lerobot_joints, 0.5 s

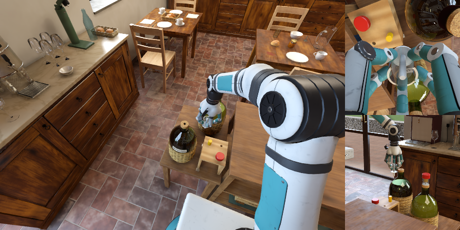R joints -25 28 101 0 51 4, 551 229 387, 0 0 -100, 93 36 0, 35, tips 0 -26 145, 25 -8 145, 15 20 145, -15 20 145, -24 -8 145. Torso joints 719. Camera 14 216 1041, 60 23 -77, 37 -93 0
{"j1.pos": -25.0, "j2.pos": 27.7, "j3.pos": 100.9, "j4.pos": -0.3, "j5.pos": 51.3, "j6.pos": 4.3, "grip.pos": 22, "thumb_x.pos": 0.0, "thumb_y.pos": -25.8, "thumb_z.pos": 145.1, "index_x.pos": 24.6, "index_y.pos": -8.0, "index_z.pos": 145.4, "middle_x.pos": 14.7, "middle_y.pos": 20.5, "middle_z.pos": 144.8, "ring_x.pos": -15.0, "ring_y.pos": 19.8, "ring_z.pos": 145.1, "little_x.pos": -24.2, "little_y.pos": -7.5, "little_z.pos": 144.8, "t1.pos": 719.0}

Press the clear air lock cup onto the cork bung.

{"j1.pos": -34.7, "j2.pos": 29.1, "j3.pos": 92.8, "j4.pos": 0.0, "j5.pos": 58.1, "j6.pos": 13.8, "grip.pos": 13, "thumb_x.pos": 0.0, "thumb_y.pos": -5.4, "thumb_z.pos": 134.6, "index_x.pos": -4.4, "index_y.pos": 0.0, "index_z.pos": 127.4, "middle_x.pos": -1.4, "middle_y.pos": -3.5, "middle_z.pos": 128.8, "ring_x.pos": 4.0, "ring_y.pos": -2.2, "ring_z.pos": 128.1, "little_x.pos": 2.8, "little_y.pos": -0.5, "little_z.pos": 128.8, "t1.pos": 719.0}
